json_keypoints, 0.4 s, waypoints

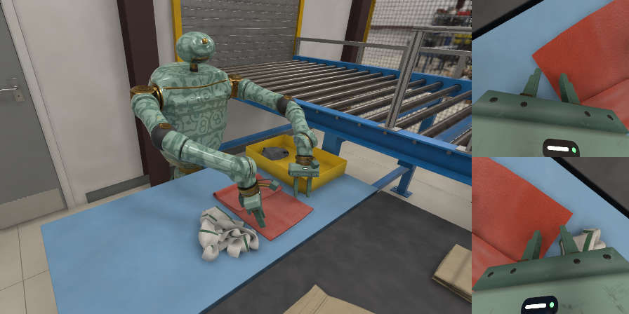R 698 -107 47, 25 27 -93, 75 -67 1, 37. L 684 121 49, 26 -21 -94, -64 -77 0, 37. Base. Camera 1189 -631 655, -69 56 -46, 62 78 3
{"right": {"points": [668.0, -139.6, 158.7, 677.0, -88.5, 46.8, 719.3, -126.2, 47.3]}, "left": {"points": [653.3, 147.0, 162.5, 666.0, 99.5, 49.5, 702.3, 143.0, 49.5]}, "base": [0.0, 0.0, 0.000]}

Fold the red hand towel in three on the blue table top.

{"right": {"points": [668.0, -139.6, 158.7, 676.9, -88.5, 46.9, 719.2, -126.3, 47.3]}, "base": [10.0, 0.0, 0.000]}
